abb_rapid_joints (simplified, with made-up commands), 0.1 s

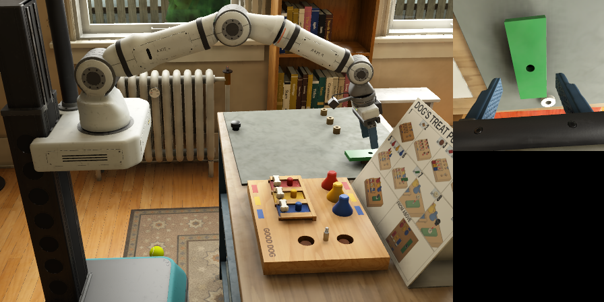R joints 3 66 50 2 50 -8, 823 -34 85, 26 2 -96, -7 100 0, 68. Torso joints 497. Base. Camera 364 -1428 751, 2 89 -45, 100 -2 0
MoveAbsJ [3.0,66.2,49.9,2.3,50.0,-8.4], v10, fine, tool0;
g_MoveTo 67.6;
Set_torso [497.0];
Set_base [0.0,0.0,0.0];

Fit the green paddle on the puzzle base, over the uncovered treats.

MoveAbsJ [2.9,66.6,50.3,2.7,48.8,-8.9], v80, fine, tool0;
Set_base [0.1,0.0,0.0];
